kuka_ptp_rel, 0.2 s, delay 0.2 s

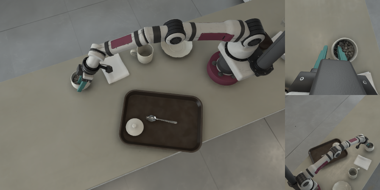R joints 14 74 37 -3 45 -14, 674 -146 61, 51 -3 -86, -26 -96 -12, 32. Camera 563 330 967, -14 -34 -93, -93 37 0

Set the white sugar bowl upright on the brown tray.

; hold
